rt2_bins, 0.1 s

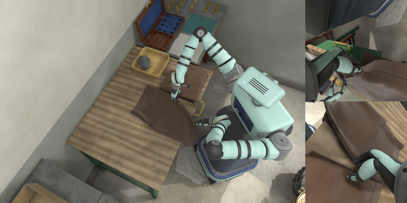R 356 -352 840, -43 -23 -87, 77 40 -49, 32, tips 13 17 104, 18 62 105, 3 62 105. L 316 -114 821, 85 -28 -45, 52 56 65, 0, tips 11 -34 105, 18 -41 105, 4 -43 106. Base. Camera 720 371 2148, -12 -49 -86, -94 32 -5

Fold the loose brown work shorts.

0 128 127 130 128 128 128 154 128 128 128 128 128 128 128 128 128 128 128 128 128 128 128 255 128 128 128 128 128 128 128 128 128 128 128 128
